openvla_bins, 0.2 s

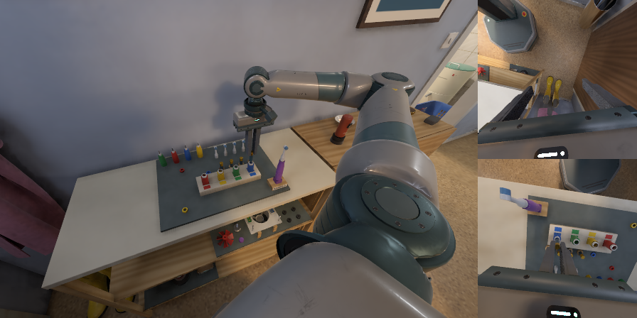R 48 -30 688, -1 72 70, -94 24 -25, 13. L -635 327 156, 0 72 70, -72 48 -50, 128. Base. Head -44 44. Camera 601, 0 -72 -70

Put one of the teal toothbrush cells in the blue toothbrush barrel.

128 130 130 128 128 128 0 128 128 128 128 128 128 255 128 128 128 128 128
